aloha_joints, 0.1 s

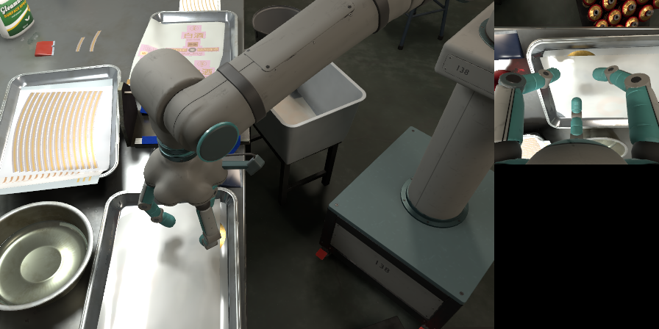R joints 11 70 1 35 0 74 -26, 763 -209 805, 0 0 -100, 97 26 0, 64, tips 0 -42 179, 36 21 179, -36 21 179. Camera 989 143 1428, -46 -46 -76, -70 71 0
[0.186, 1.214, 0.025, 0.619, 0.001, 1.284, -0.450, 0.35, 0.000, -0.042, 0.179, 0.036, 0.021, 0.179, -0.036, 0.021, 0.179]

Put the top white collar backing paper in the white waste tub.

[0.186, 1.221, 0.026, 0.616, 0.001, 1.278, -0.450, 0.35, 0.000, -0.042, 0.179, 0.036, 0.021, 0.179, -0.036, 0.021, 0.179]
